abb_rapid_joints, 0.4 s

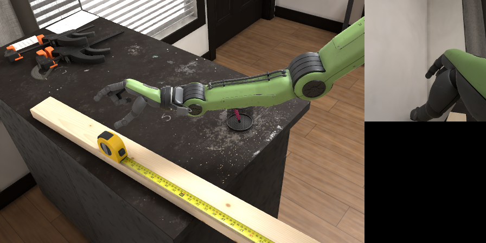R joints 40 6 45 12 36, 809 -215 1132, 87 26 -42, 49 -45 75, 46, tips 16 5 125, 15 89 125, 6 44 75, -10 40 66. Torso joints 880. Camera 592 509 1709, 4 -75 -66, -100 4 -9
MoveAbsJ [39.9,6.3,44.6,11.9,36.3], vmax, fine, tool0;
g_MoveTo 46.4;
Set_thumb [15.5,4.7,124.7];
Set_index [15.0,88.6,125.4];
Set_middle [6.4,43.6,74.8];
Set_ring [-10.0,40.1,65.8];
Set_torso [880.3];

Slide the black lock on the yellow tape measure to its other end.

MoveAbsJ [39.7,6.4,46.2,10.6,36.3], vmax, fine, tool0;
g_MoveTo 46.8;
Set_thumb [15.4,4.4,124.7];
Set_index [15.1,89.0,125.4];
Set_middle [6.4,42.8,74.2];
Set_ring [-10.0,40.1,65.9];
Set_torso [835.7];
